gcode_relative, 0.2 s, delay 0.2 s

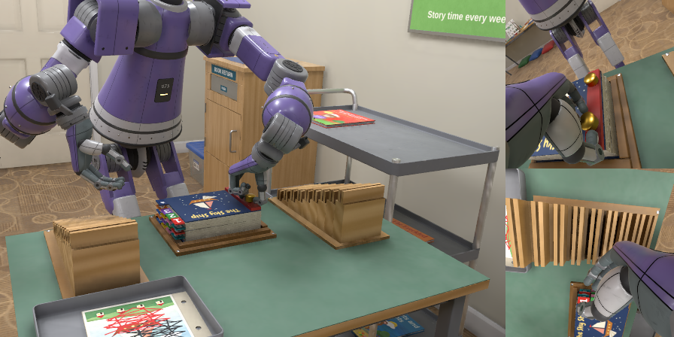R 365 -309 181, 64 65 -42, -30 -30 -91, 28, tips 15 26 125, 21 68 126, 4 69 125, -12 69 121. L 434 -14 73, 0 1 -100, 99 11 0, 18, tips 17 -24 106, 17 -70 107, 7 -44 74, -10 -40 66. Base. Camera 1293 -787 538, -70 64 -31, 66 75 4

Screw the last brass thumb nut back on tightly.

T1 G91 G1 X0.0 Y0.0 Z0.0 A0.0 B0.0 C0.0 S28.1
T2 G91 G1 X0.4 Y0.1 Z0.5 A0.0 B0.0 C18.3 S18.2
